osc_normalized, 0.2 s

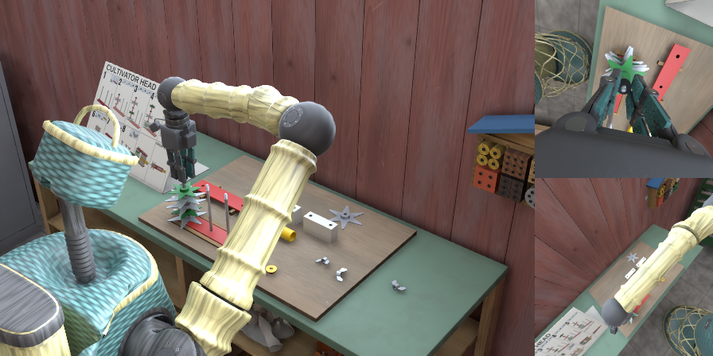R 572 234 171, -1 0 -100, 100 -8 -1, 19. Camera -588 -949 1194, 67 52 -54, 60 -80 -3

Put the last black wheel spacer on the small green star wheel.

[-0.004, 0.002, -0.036, 0.000, 0.000, 0.000, 0.79]
